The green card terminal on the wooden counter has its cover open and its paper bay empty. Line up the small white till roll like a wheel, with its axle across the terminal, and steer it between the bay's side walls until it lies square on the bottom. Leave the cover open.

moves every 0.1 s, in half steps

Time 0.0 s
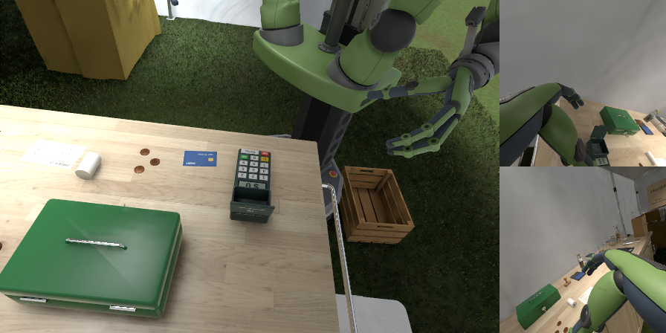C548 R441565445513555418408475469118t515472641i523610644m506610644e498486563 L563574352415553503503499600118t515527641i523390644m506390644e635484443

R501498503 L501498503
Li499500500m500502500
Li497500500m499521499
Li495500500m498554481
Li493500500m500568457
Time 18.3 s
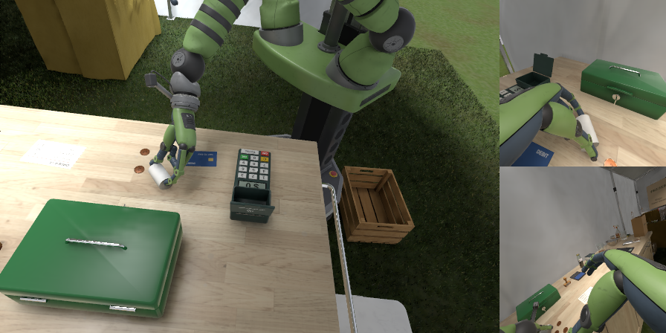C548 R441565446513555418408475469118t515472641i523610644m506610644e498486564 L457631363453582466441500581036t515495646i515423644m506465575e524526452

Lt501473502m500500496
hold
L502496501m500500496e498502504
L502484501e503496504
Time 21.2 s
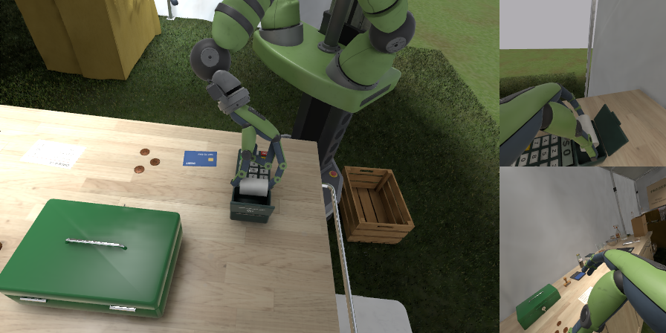C548 R441565445513555418408475469118t515472641i523610644m506610644e498486564 L509615345495584446400500509037t515495646i515423644m507464566e538513433

L501524489
L502528492
L502530496
L503526499
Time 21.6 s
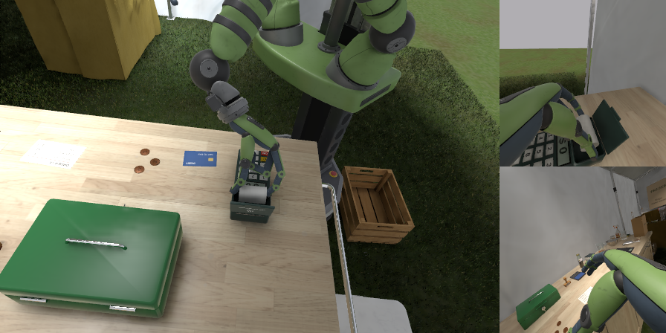C548 R441565445513555418408475469118t515472641i523610644m506610644e498486564 L508620343496584446400500509037t515495646i515423644m507464566e536516431

L502522501
L502516501
L502510501
hold
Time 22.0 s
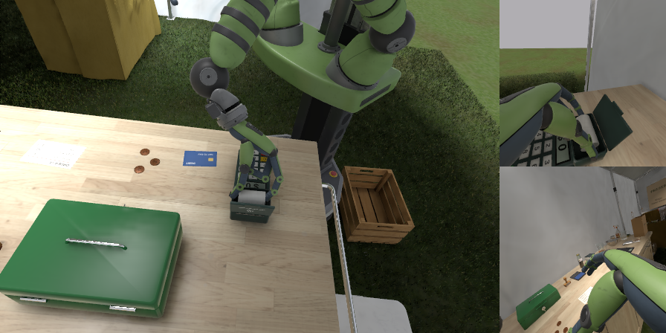C548 R441565445513555418408475469118t515472641i523610644m506610644e498486564 L508623343495584446400500509037t515495646i515423644m507464566e535518431

hold
hold
Lt502481502i501522495
Lt501494501i500507499
Lt500501500i500499500
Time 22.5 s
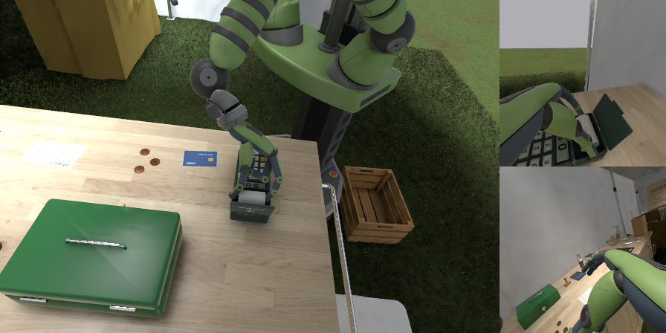C548 R441565445513555418408475469118t515472641i523610644m506610644e498486564 L508623343495584446400500509038t515496646i515422644m507464566e535518431

Lt499501500i500499500
Lt499501500i500499500
Lt500501500
L504496502t500504499i500496500m500499504
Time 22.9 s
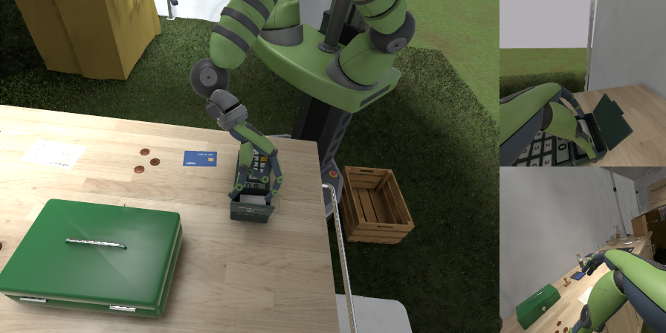C548 R441565445513555418408475469118t515472641i523610644m506610644e498486564 L508623343495584446400500509040t515498646i515420644m507464566e535518431

L503488504t500509498i500491500m500501505
L504474511t500513497i500487500m500502511e506488512
L505456522m500503510e514474522
L506440538m499501508
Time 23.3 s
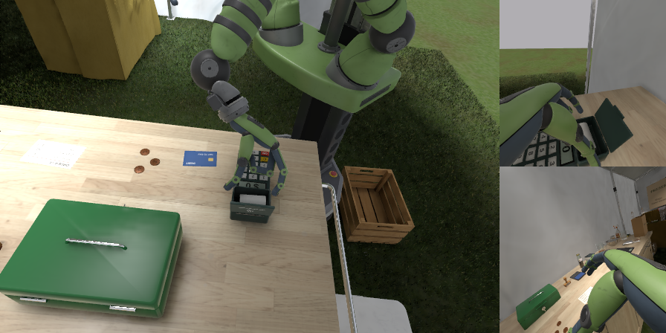C548 R441565445513555418408475469118t515472641i523610644m506610644e498486564 L509618346495584446400500509058t515510643i515408644m507467578e536515433

L507426554m499500504
L507420568
L508422575m500500501
L509430573500498500500e542452547
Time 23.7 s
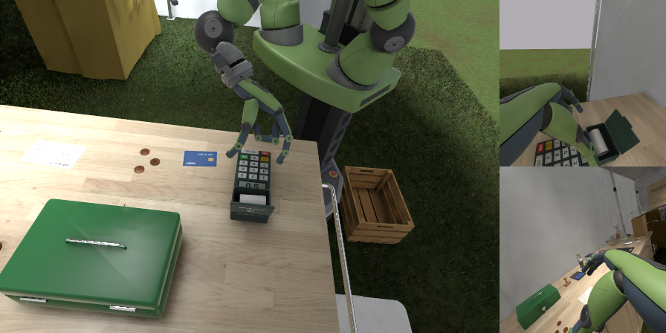C548 R441565445513555418408475469118t515472641i523610644m506610644e498486564 L510605358495584446400500509059t515511643i515407644m506466580e544505440

L509442564
L507454554
L505466540
L504476529
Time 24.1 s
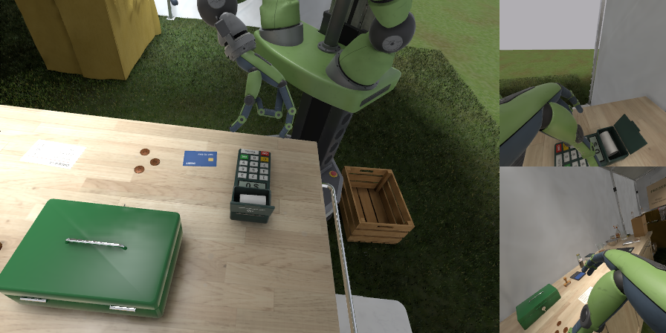C548 R441565445513555418408475469118t515472641i523610644m506610644e498486563 L510597367495584446400500508059t515511643i515407644m506466580e550499446

L504486515
hold
hold
hold
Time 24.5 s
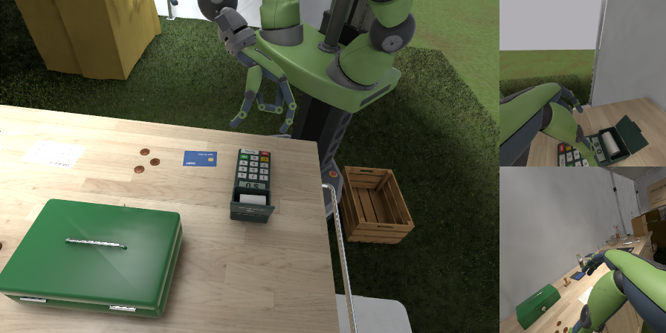C548 R441565445513555418408475469118t515472641i523610644m506610644e498486563 L511596368496584446400500508059t515511643i515407644m506466580e551498447

hold
hold
hold
hold
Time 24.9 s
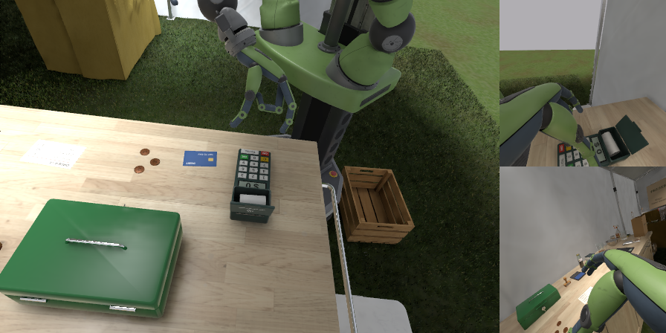C548 R441565445513555418408475469118t515472641i523610644m506610644e498486563 L511596368496584446400500508059t515511643i515407644m506466580e551498447

hold
hold
hold
hold
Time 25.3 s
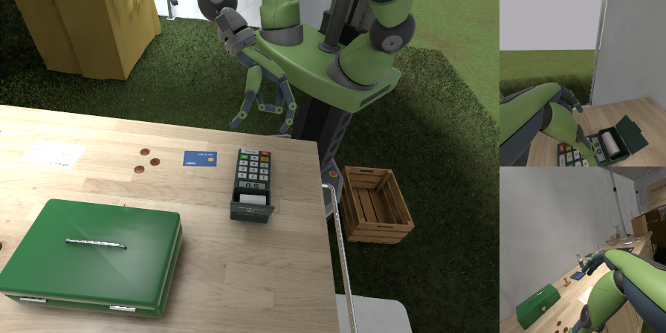C548 R441565445513555418408475469118t515472641i523610644m506610644e498486563 L511596368496584446400500508059t515511643i515407644m506466580e551498447

done
